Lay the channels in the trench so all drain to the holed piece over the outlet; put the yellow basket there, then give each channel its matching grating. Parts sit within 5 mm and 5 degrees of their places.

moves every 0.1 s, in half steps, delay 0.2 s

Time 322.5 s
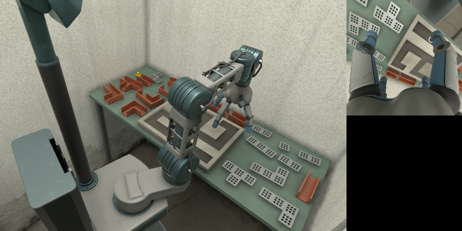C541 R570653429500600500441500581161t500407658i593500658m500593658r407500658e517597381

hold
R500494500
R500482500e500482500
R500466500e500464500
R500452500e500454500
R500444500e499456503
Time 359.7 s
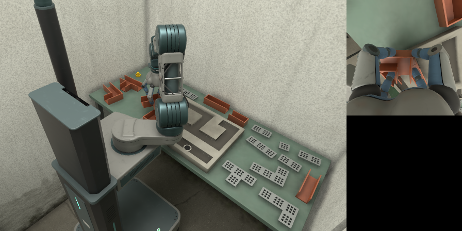C541 R496685498499600501588501452063t500459656i538500656m500541657r453500658e505580437

R616500480500548500500m496488496
R616500480500548500500i493500498m496488497e530512483
R616500480499550498500m495488496
R616498480499550498500m495488496
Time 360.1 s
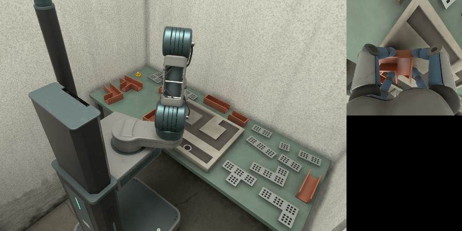C541 R520685493499600500565501424063t500459656i538500656m500541656r453500658e511581433

R615498482501550497500m495488496
R614502481501548497500m495488496r521500494
R602514481500546500500m495487497
R586528485500540500500m495487497
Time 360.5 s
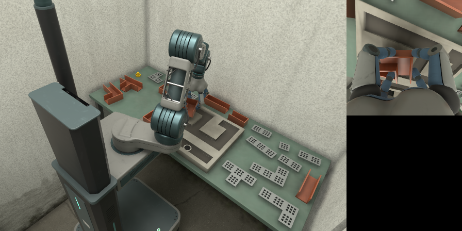C541 R545685489500600500533500406063t500459656i538500656m500541656r453500658e519584433

R557532492499528498500t499506499m494487497r522500494
R530526495501514497500i493500499m494487496
R509514499t499505499i494500499m494487496r521500494
R502504499500502500500t499504499i496500499m494488496r520500494
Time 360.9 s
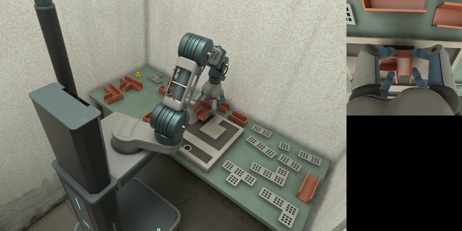C541 R561691486500600500508500400063t500459656i538500656m500541657r453500658e526588437

Rt499503499i497500499m494490497r518500495
Rm495491497
Rm495491497
Rt499505499i495500499m494489497r520500495
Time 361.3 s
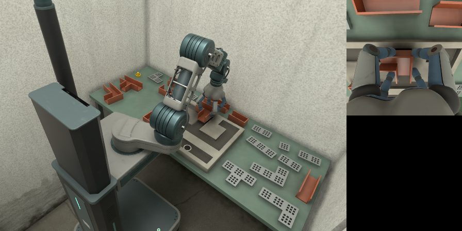C541 R562692486500600500506500400064t500458656i539500656m500541656r453500657e526588437

Rt499506499i493500498m494487496r522501494
Ri492500498m494486496
Ri493500499m494487497
R502500499t499504499i495500499m494488497r520501494
R503502498501500502500i497500499m494490497r519501495
R503508498t499503499m494491497r518500495
R502516499501500502500i498500500m495492498r517500496
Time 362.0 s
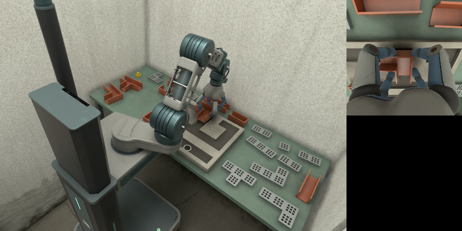C541 R562692486500600500506500400064t500458656i539500656m500541656r453500657e527588437

R500522500m495491498
R500522500t499504499i495500499m494489497r520501495
R500516500t499505499i494501498m494488497r521501494
R500508500m494488497r520501494
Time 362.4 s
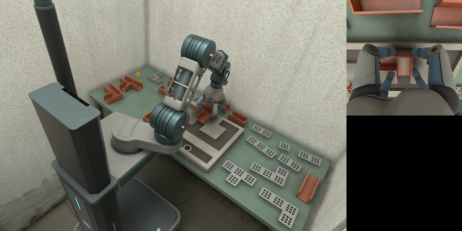C541 R562696486499600501506501400064t500458656i539500657m500541656r453500657e528589438

R500504500i496501499m494489497
Rt499504499m494489497
Rm494489497r519501495
Rm494489497
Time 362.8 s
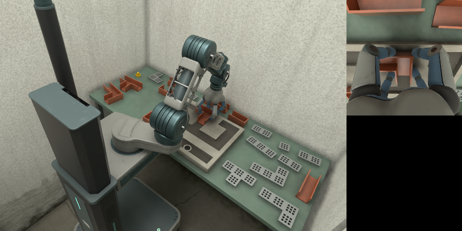C541 R562698486499600501506501400065t500458656i539500656m500541656r452500657e529590439

Rm494489497r520501495
Rm494489497
Rm494489497
R500502500t500503499i497500499m497492498r515500496
Rt500501500i499500500m498497499r505500499
Rt500499500i501500500m500501500r499500500
Rt500497500i503500500m500503500r497500500
Rt500495500i506500500m500505500r496500500
Rt500489501i513500501m500512501r491500500
Rt500491501r491500500
Ri508500501r497500500
Ri504500500r502500500
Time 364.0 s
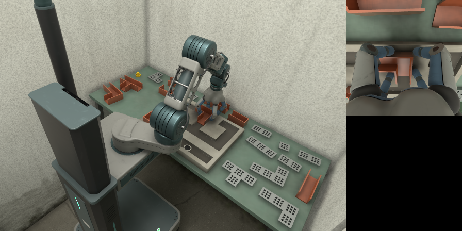C541 R562698486499600501506501400081t500449657i548500657m500549657r445500657e529590439

Rm500501500
R500498500
R500486500
R500474500
R501464502500494500500
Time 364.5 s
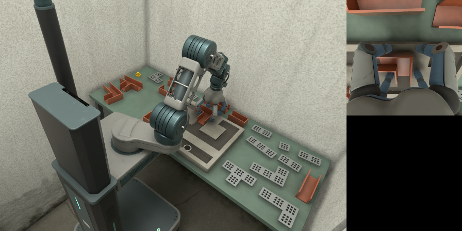C541 R562698486499600501506501400089t500446657i554500657m500554657r445500657e528589439

R503462508500486500500t500506500i494500500m500494500r506500500
R508474519500470500500t500512500i488500500m500488500r512500500
R511490528500452500500t500512500i488500500m500488500r512500500
R514500536500438500500t500512500i488500500m500488500r512500500e513518523
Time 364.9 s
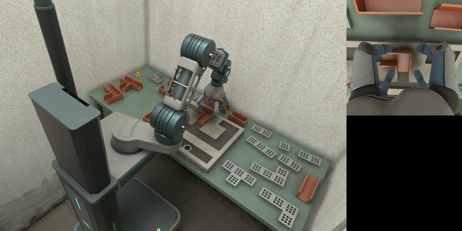C541 R563691487499600501514501401083t500450657i551500657m500551657r448500657e527588438

R517500541501432497500t500512500i488500500m500488500r512500500e513522527
R518500543501430497500t500512500i488500500m500488500r512500500
R520500545500428500500t500512500i488500500m500488500r512500500
R518500543500428500500t500507500i489500500m500489500r512500500
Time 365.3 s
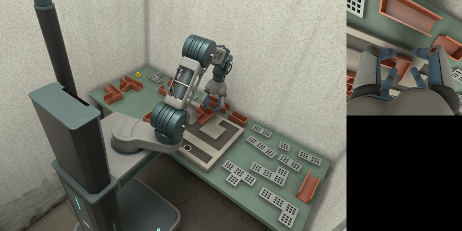C541 R566690495499600501556501417051t500466657i536500657m500536658r463500658e530592443

R518500543502428499500t500505500i495500500m500495500r505500500
R517500541502430499500t500503500i496500500m500495500r505500500
R518502543502430499500t500505498i493500497m500492497r507500497
R518510538499434498500t500501500i499500500m500499500r501500500
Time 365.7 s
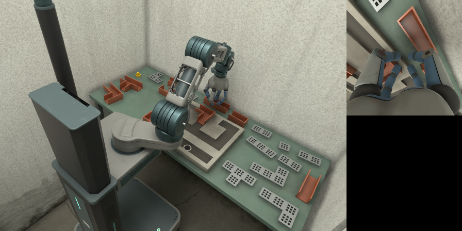C541 R570690504499600500590501457031t500476657i525500657m500525658r474500658e533596451

R514516532499442498500t500506498i490500496m500490496r510500496
R507522522500460500500t500498501i502500501m500502501r498500501
R505524511502478499500t500498501i502500501r498500501e507520507
hold
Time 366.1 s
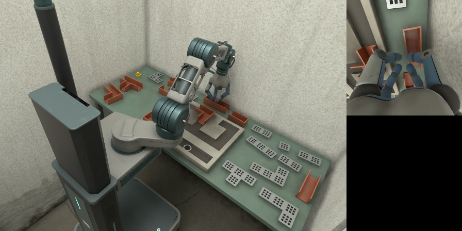C541 R573692512499600500600501501019t500481656i519500655m500518656r481500655e536600457

R500506500i502500501
R500500500500500500500
hold
hold
